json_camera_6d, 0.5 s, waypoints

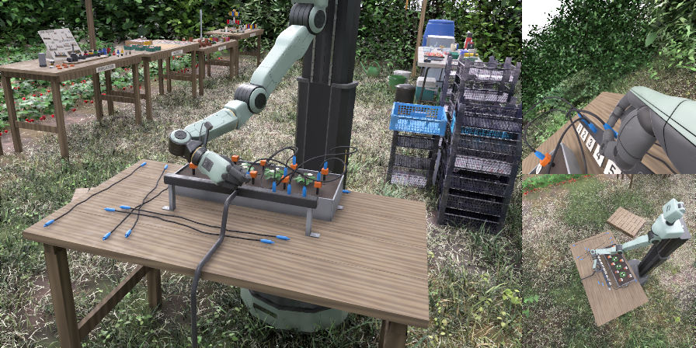R -37 14 1475, 85 37 37, 22 39 -90, 0, tips 23 42 129, 25 66 131, 8 54 76, -13 52 67. Base. Camera 1507, 3 -93 -38
{"arm": {"position": [-0.037, 0.014, 1.475], "rotation": [0.476, -0.844, -0.248, 0.220, 0.387, -0.895], "gripper": 0.000, "thumb": [0.023, 0.042, 0.129], "index": [0.025, 0.066, 0.131], "middle": [0.008, 0.054, 0.076], "ring": [-0.013, 0.052, 0.067]}, "base": [0.000, 0.000, 0.000]}

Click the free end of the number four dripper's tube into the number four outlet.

{"arm": {"position": [-0.036, 0.018, 1.478], "rotation": [0.456, -0.845, -0.279, 0.195, 0.401, -0.895], "gripper": 0.000, "thumb": [0.027, 0.065, 0.116], "index": [0.030, 0.043, 0.114], "middle": [0.008, 0.054, 0.076], "ring": [-0.013, 0.052, 0.067]}, "base": [0.000, 0.000, 0.000]}
